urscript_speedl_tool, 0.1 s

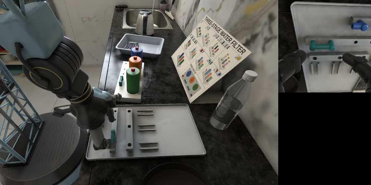R -83 431 273, 25 96 9, -5 -8 100, 69, tips 0 -47 176, 30 124 157, 0 45 178, -30 125 157. Base. Camera 516, 2 69 72, 100 -3 0

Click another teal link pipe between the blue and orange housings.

speedl(in_tool([0.001, -0.011, 0.002, 0.00, 0.00, 0.00]), a=5)
rq_move(141)
set_thumb([0.000, 0.000, 0.000])
set_index([0.000, 0.000, 0.000])
set_middle([0.000, 0.000, 0.000])
set_ring([0.000, 0.000, 0.000])
set_base([0.000, 0.000, 0.00])
